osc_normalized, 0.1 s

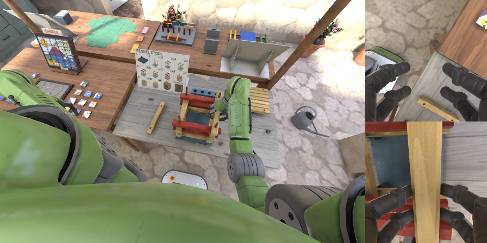R 491 -101 246, 0 13 -99, 0 -99 -13, 27, tips 18 -20 146, 18 23 146, -18 23 146, -18 -20 145. L 271 604 337, 0 1 -100, 89 46 0, 41, tips 19 28 146, 18 -29 147, -18 -29 146, -18 29 146. Base. Camera 94 15 911, 43 9 -90, 20 -98 0

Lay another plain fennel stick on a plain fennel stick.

[0.000, 0.000, 0.000, 0.000, 0.000, 0.000, 0.79, 0.000, -0.069, 0.038, 0.000, 0.100, 0.069, 0.000, 0.097, 0.075, 0.000, -0.088, 0.063, 0.026, -0.030, -0.025, -0.002, 0.002, 0.021, 0.34, 0.000, 0.000, 0.000, 0.000, 0.000, 0.000, 0.000, 0.000, 0.000, 0.000, 0.000, 0.000, 0.000, 0.000, 0.000]
